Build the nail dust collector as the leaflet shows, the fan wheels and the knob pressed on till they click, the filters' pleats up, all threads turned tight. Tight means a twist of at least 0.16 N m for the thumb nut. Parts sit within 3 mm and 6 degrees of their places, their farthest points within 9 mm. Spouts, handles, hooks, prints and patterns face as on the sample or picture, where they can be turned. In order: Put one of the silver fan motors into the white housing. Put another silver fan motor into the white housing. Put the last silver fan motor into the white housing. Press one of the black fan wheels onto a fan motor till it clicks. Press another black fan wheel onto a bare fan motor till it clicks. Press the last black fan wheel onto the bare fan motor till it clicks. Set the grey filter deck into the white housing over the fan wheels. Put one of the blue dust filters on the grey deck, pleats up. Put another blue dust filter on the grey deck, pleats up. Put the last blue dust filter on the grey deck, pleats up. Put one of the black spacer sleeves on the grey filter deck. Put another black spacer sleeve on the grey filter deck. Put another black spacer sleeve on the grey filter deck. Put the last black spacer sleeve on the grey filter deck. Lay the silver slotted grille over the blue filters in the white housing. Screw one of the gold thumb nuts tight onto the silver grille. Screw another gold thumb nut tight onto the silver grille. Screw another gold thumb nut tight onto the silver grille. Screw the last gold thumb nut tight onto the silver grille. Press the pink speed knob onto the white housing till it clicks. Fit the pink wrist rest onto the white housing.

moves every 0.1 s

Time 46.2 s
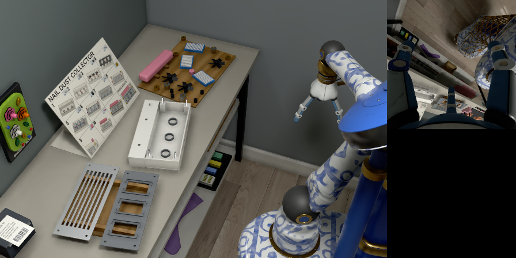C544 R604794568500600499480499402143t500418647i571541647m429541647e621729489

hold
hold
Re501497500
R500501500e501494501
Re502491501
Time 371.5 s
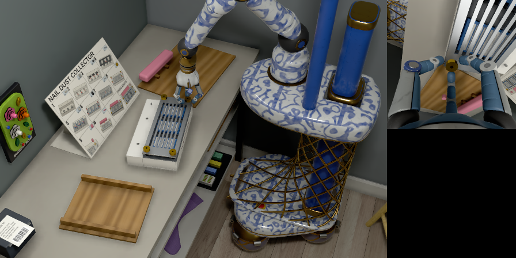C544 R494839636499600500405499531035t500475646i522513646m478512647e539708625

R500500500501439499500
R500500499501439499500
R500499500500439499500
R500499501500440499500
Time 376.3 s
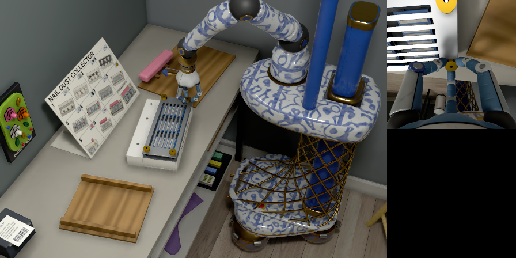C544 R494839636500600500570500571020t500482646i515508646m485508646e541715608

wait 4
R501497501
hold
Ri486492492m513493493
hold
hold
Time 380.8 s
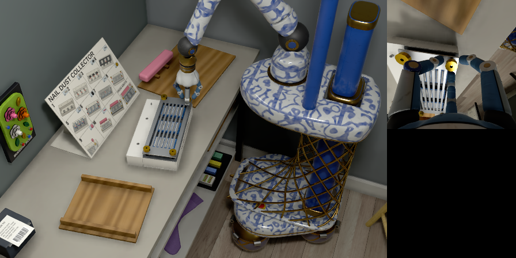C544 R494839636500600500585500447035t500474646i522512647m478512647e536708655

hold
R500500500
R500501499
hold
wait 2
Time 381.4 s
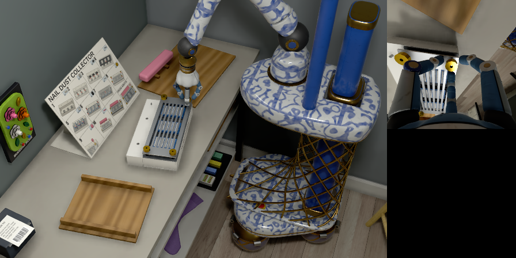C544 R494839636500600500585500447035t500474646i522512647m478512647e536708655

R501500500500475500500t500505501i494497500m505497500e500501505
R501500500501450500500t500510501i490494500m510495500
R500500501501440500500t500512500i490494500m510495500
R500500501501447500500t500503498i495497498m505498498
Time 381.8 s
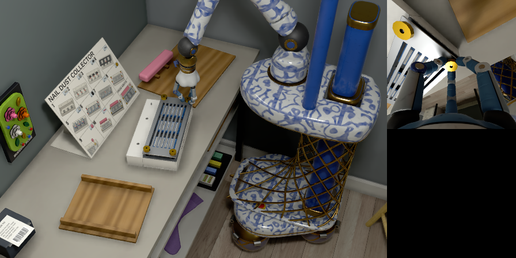C544 R494839636500600500599500511022t500481648i516510648m484509648e536709659

R500500500500488500500t500506495i491495494m508495494
R500500500499534500500t500511493i486491490m514491490
R500499500499557500500t500512494i485492491
R500498500499561500500i486492492
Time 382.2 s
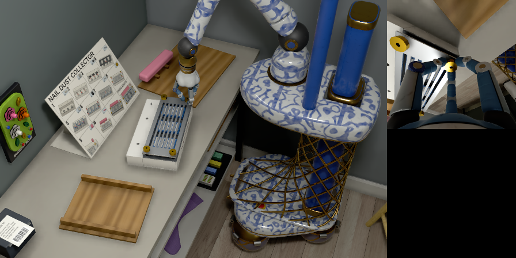C544 R494839636500600500597500477020t500481646i515508646m485509645e536709658

R500498500499562500500i486493492
R500498500499562500500
R500498500499561500500e502496476
R500498500500561500500
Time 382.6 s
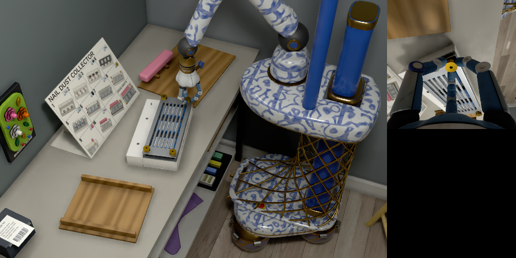C544 R494839636500600499542499409020t500481646i515508646m485509646e536707649

R500498500500561500500
R500498501499561501500
R500498501499561501500
R500498501499561500500
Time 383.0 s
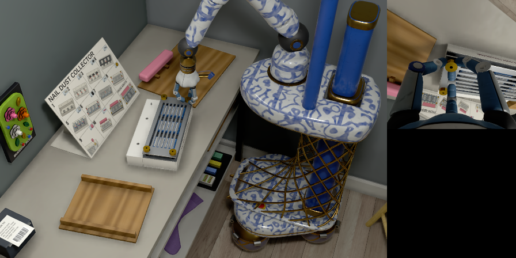C544 R494839636500600500446500416020t500482646i515508646m485509646e537707641

R500498501499561500500
R501498501499561500500
R501498501499561500500
R501498501499561500500i485493492m512490493
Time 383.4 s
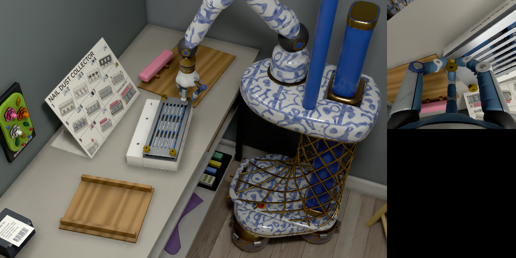C544 R494840636500600499400500490020t500482646i516508646m486509646e538707633

R501498500500561500500
R501498501500561500500
R501498501499561501500e504504477
R501498501499561501500
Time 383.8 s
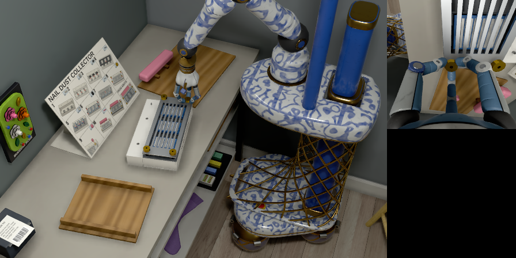C544 R494840636500600500423500563020t500482646i516508646m485509646e539709624

R501498500500561500500
R501498500500561500500
R502498500500561501500
R502498501499561501500
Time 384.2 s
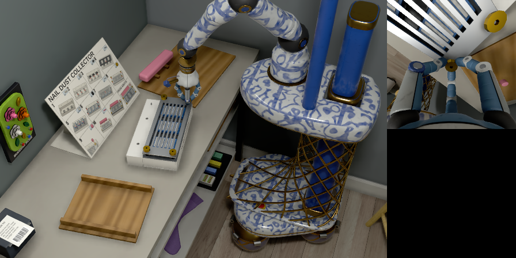C544 R494840636500600500512500599020t500482646i516508646m485509646e540712615

R502498501499561500500
R501498500500557500500
R501498500500536500500
hold
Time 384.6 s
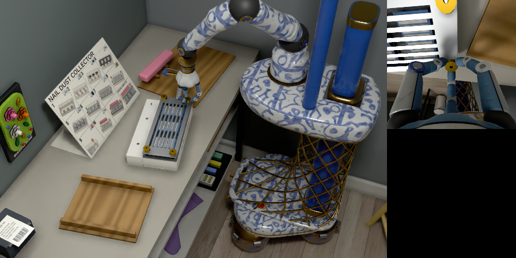C544 R494840636500600500569500572020t500481646i515508646m485508646e540716608

R501498501500502500500m512490492
hold
R501498500
R501498500500504500500t500508496i489495494m509493494
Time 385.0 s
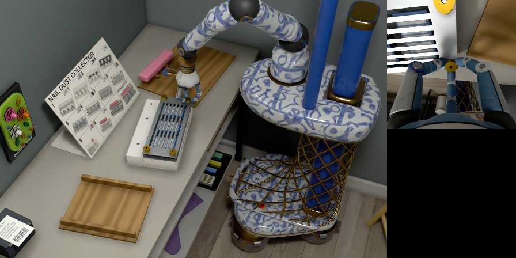C544 R494840636500600500571500570020t500481646i515508646m485508646e541716608

R501498500500525500500t500503499i496498498m503497498
R501498500500547500500t500499500i501500500m499500500
R501498500500558501500t500499500i501501500m499501500e504514478
R501499500500553501500t500499500i501501500m499501500
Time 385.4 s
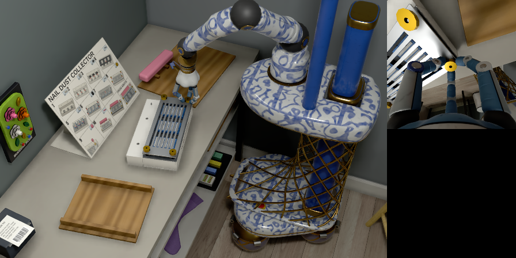C544 R494839636500600500599500512024t500479646i517508646m484509646e541719602

R501499500500513500500t500498500i502502500m498501500
R500500500500470500500t500496500i503502500m496502500
R500500501500448500500i503502500
R500500501501443499500t500498500i503502500m497502500e498489517
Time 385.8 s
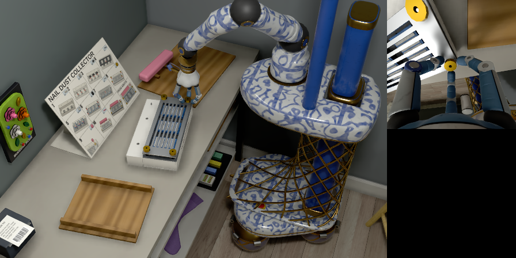C544 R494839636500600500587500550031t500475646i520510646m480511646e541718604

R499499500501442499500i503502500m498502500
R499499499500443500500i502502500m498501500
R500499500500443500500
R500500501501443500500e498492517
